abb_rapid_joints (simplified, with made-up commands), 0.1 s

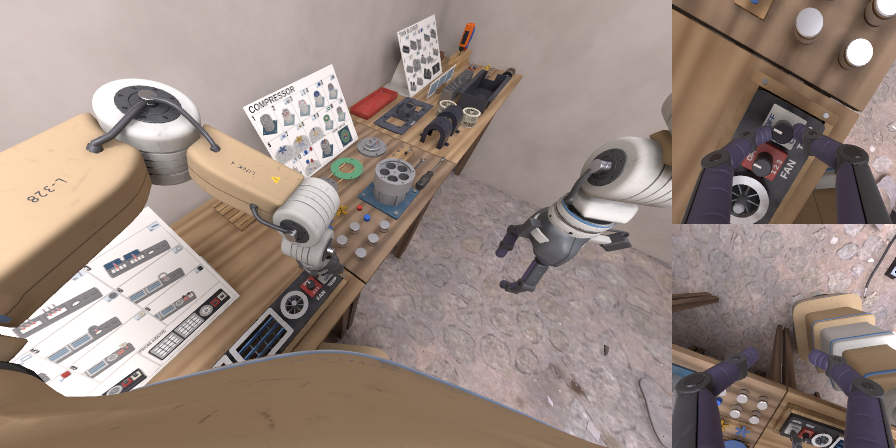R joints 112 51 -103 133 -84 13 3, 297 -303 211, 0 0 -100, -98 21 0, 50, tips 0 -34 146, 0 33 146. L joints 91 -3 -115 106 -69 -20 -75, 327 57 68, 23 -3 -97, -6 -100 1, 16, tips 0 15 146, 0 -17 146. Torso joints 568. Base. Camera 90 4 608, 58 5 -81, 8 -100 0
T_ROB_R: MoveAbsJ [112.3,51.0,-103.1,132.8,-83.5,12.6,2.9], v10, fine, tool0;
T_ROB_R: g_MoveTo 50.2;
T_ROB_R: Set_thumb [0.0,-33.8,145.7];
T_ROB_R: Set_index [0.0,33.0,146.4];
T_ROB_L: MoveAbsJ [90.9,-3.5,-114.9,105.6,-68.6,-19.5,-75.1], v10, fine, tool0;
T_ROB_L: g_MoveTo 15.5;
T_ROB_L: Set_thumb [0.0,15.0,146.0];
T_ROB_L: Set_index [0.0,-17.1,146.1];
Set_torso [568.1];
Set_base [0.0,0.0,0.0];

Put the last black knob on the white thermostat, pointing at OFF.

T_ROB_R: g_MoveTo 50.6;
T_ROB_R: Set_thumb [0.0,-34.0,145.7];
T_ROB_R: Set_index [0.0,33.3,146.4];
T_ROB_L: MoveAbsJ [90.6,-3.5,-115.1,105.2,-68.4,-19.8,-75.4], v20, fine, tool0;
T_ROB_L: g_MoveTo 0.7;
T_ROB_L: Set_thumb [0.0,6.0,143.0];
T_ROB_L: Set_index [0.0,-4.1,142.1];
